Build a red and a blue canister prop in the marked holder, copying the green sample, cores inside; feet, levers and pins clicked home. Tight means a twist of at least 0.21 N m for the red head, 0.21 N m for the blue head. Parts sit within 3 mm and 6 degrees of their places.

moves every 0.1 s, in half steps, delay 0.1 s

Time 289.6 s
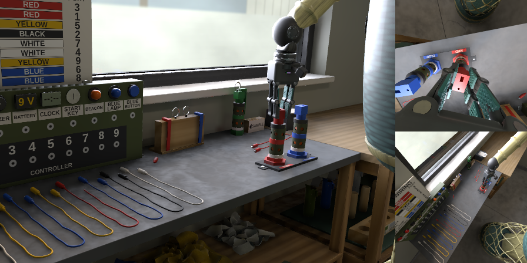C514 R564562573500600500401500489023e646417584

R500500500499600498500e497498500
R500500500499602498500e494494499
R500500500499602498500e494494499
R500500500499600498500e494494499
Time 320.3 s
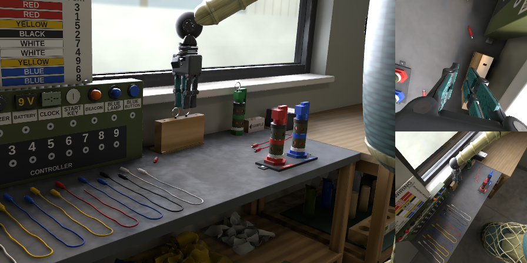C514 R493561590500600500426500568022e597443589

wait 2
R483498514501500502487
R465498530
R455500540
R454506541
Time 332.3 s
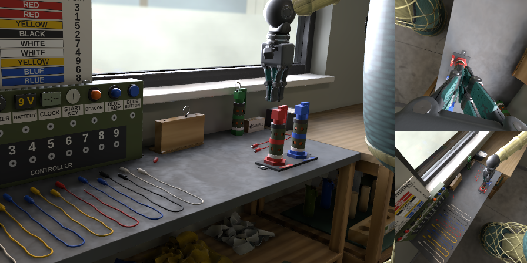C514 R558549567504600503430500572002e663442589

R500506500
R500508500
hold
hold
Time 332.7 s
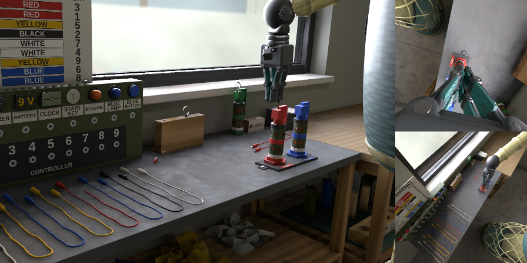C514 R558549567504600504430500572002e662442589

R500502500
R503496500
R506494501
R506496501
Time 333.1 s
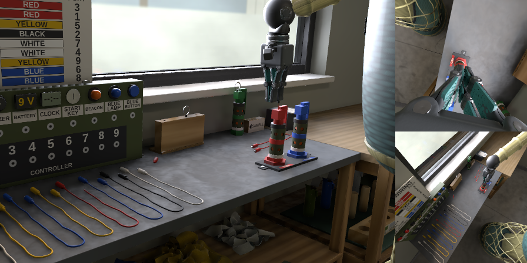C514 R559549568504600503430500572002e664443588

R504502499
R502506499
R499506498
R499508498
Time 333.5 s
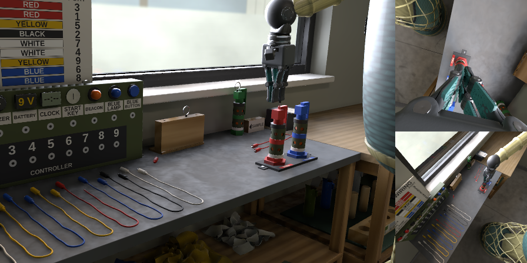C514 R559549568504600504430500572002e664443588

hold
hold
hold
R501500502
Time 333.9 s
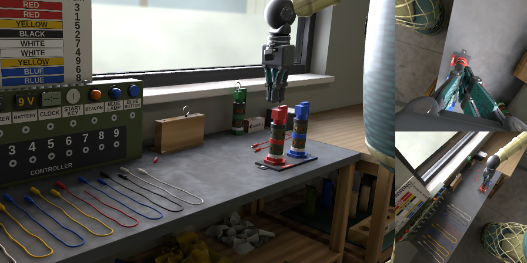C514 R559550567504600504430500572002e664443589

R500496500
R493496495
R490496490
R493500491
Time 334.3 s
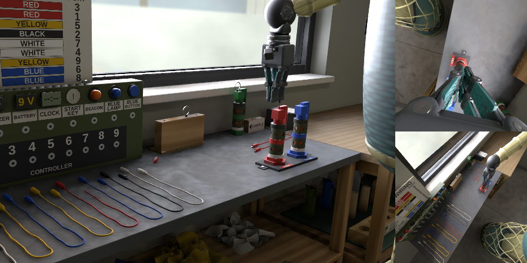C514 R558549567504600504430500572002e663442589

R496504495
R500506500
R500508500
hold
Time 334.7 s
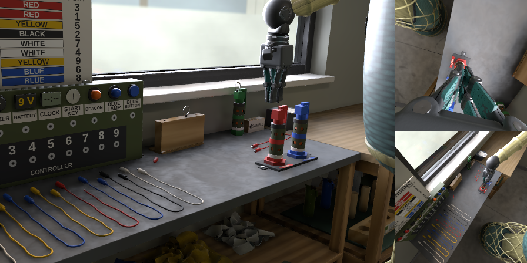C514 R558550566504600504430500572002e662441589

hold
hold
R501502502
R501496502
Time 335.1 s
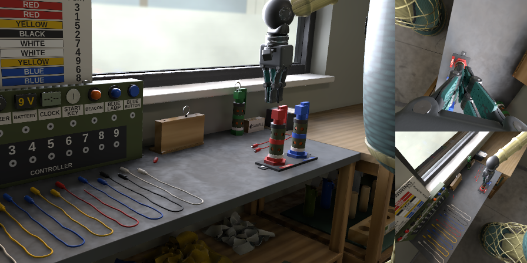C514 R558550566504600504430500572002e662441589

R507496502
R510496503
R507500502
R502504499
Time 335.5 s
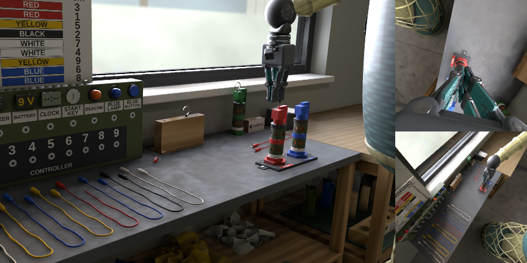C514 R559549567504600503430500572002e664443588

R499508498
R499508498e500508503
hold
hold
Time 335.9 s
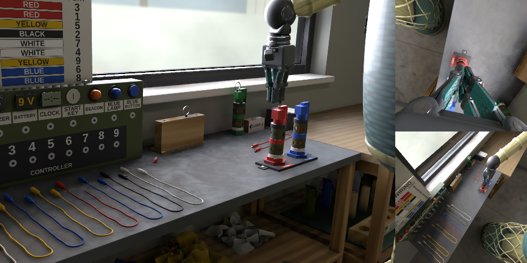C514 R559550567504600504430500572002e664443589

hold
R500502500
R500496500
R494496499
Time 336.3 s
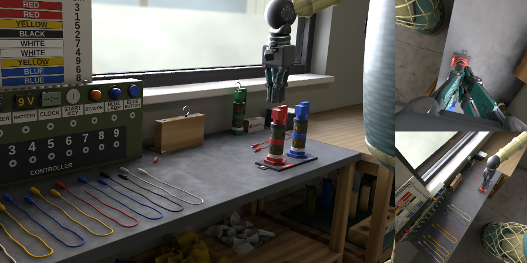C514 R559550567504600504430500572002e665443589

R489496499
R490500497
R496504498
R500506500
